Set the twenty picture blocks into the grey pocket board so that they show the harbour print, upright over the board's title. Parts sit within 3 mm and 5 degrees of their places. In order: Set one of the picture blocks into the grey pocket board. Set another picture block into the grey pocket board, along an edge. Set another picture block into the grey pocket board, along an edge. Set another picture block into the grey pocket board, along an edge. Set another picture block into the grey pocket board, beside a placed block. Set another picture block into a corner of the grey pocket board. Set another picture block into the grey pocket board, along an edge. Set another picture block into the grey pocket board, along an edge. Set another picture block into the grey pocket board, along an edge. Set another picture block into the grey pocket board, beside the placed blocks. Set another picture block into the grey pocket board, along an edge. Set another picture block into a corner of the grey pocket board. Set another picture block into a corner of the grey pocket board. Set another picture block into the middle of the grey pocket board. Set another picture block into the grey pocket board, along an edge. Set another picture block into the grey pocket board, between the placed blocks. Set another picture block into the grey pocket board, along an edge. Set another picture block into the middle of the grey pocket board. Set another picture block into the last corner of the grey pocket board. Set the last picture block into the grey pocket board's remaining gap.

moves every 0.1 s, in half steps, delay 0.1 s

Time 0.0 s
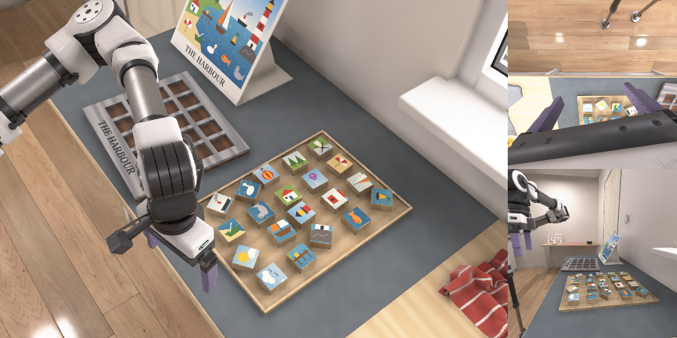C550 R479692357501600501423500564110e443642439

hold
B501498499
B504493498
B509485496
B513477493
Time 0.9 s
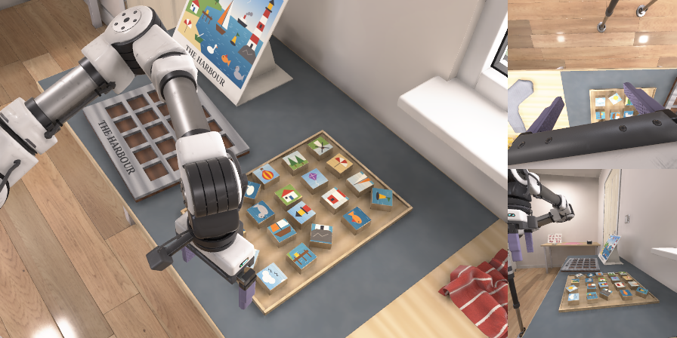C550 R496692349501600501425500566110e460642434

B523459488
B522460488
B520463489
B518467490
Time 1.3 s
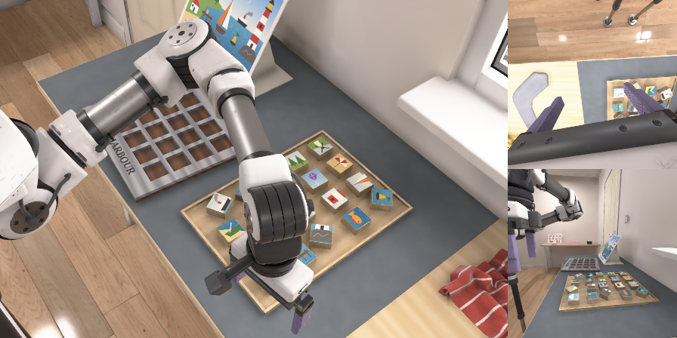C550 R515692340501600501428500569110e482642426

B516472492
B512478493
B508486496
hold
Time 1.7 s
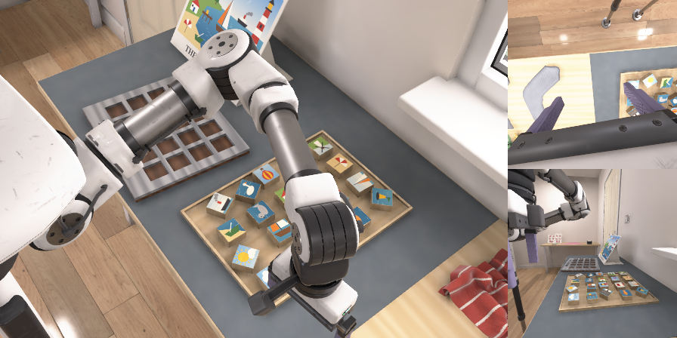C550 R528692334500600501429500571110e498642419

hold
hold
hold
hold
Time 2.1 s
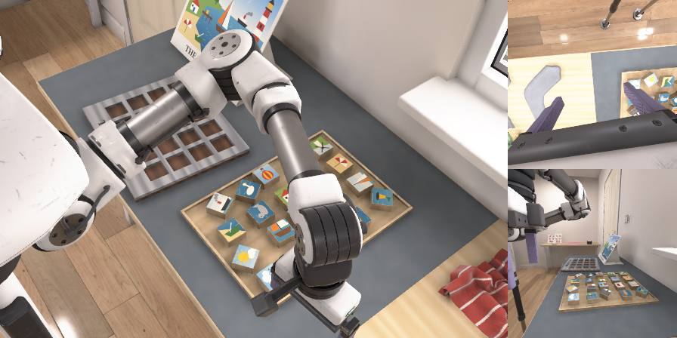C550 R528692334501600501429500571110e500642419

hold
hold
R498504512500500500460
R497512531500502500460
R493522558500502500460
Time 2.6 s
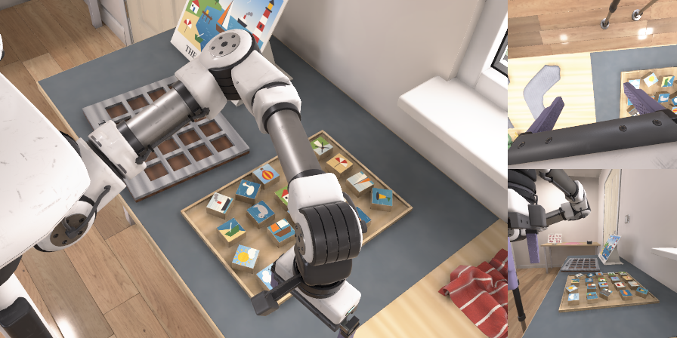C550 R528692335501600501429500571110e499643419

R491532582500502500500
R487538601500504500460
R487542611500504500472
R486542616500504500500
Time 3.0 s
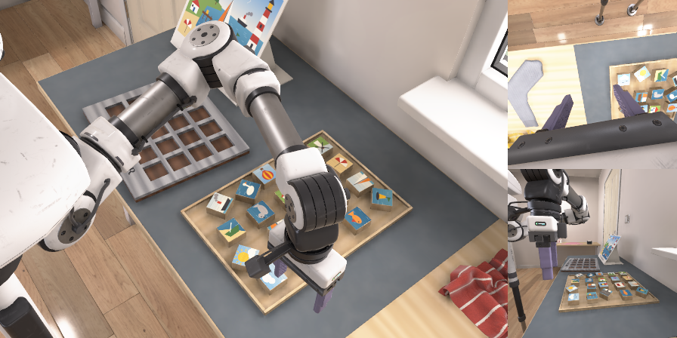C550 R526699353501600501431500572070e490648432

R486542616500504500500
R485544614500504500500
R487544613500504500500
R488544615
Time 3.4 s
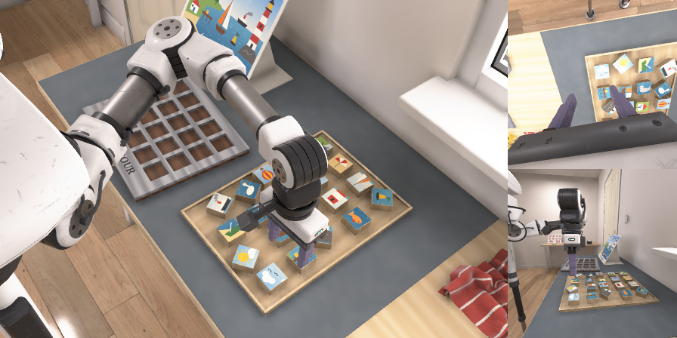C550 R523709377501600500433501574061e471657448

R488544615502504500500
R487544613502504500500
R487542613500504500500
R488542615500504500500
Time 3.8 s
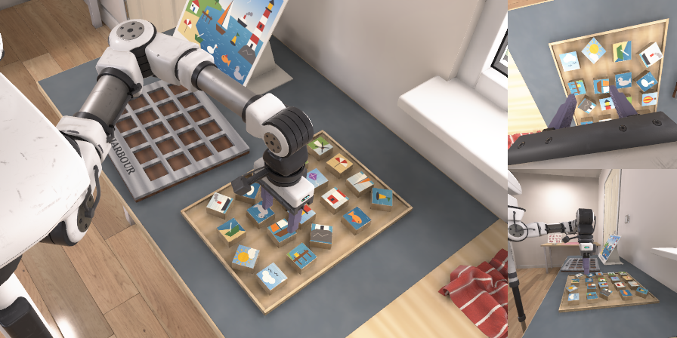C550 R521718401501600500435500576061e452664456

R488544615
R488544615502504500500
R487544613502504500500
R486542607502504500500
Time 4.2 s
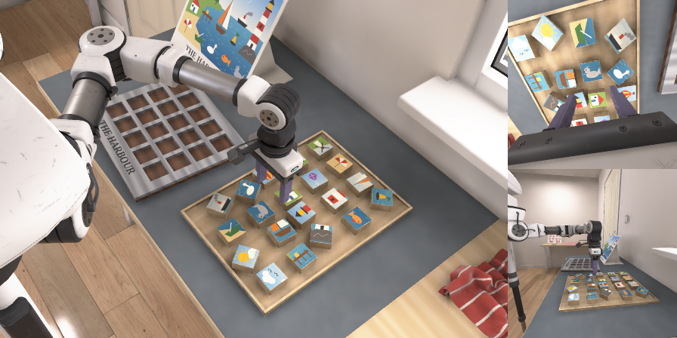C550 R518727425500600500437501578061e435670459

R489536595
R491526570500502500500e476516500
R495516543e486514498
R499508520
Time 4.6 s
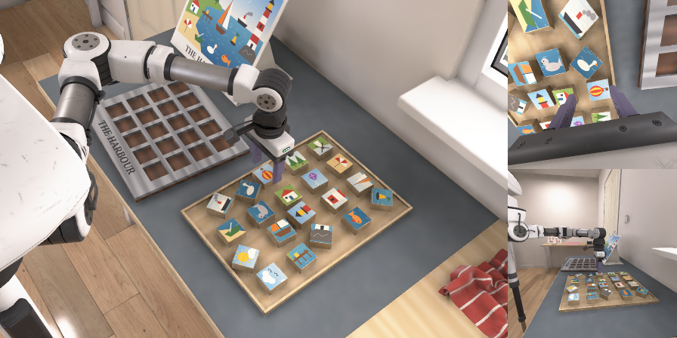C550 R516734443500600499439501579061e427674459

R501500506
hold
hold
R501518504502502500500
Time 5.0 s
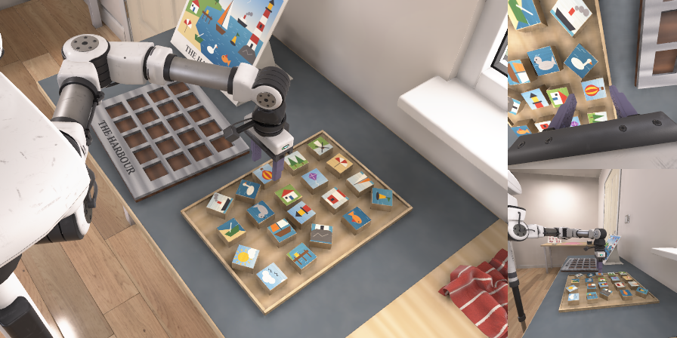C550 R516734444500600500439500579061e426675459

R501536506
R501542506
R500534502
R500520500
